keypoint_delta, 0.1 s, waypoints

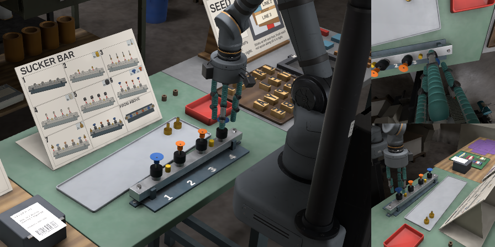R 155 926 1515, 1 100 0, 16 0 99, 47. Camera 1046, 3 53 85, 100 -5 0

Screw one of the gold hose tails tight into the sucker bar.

R499496500502500501502500501
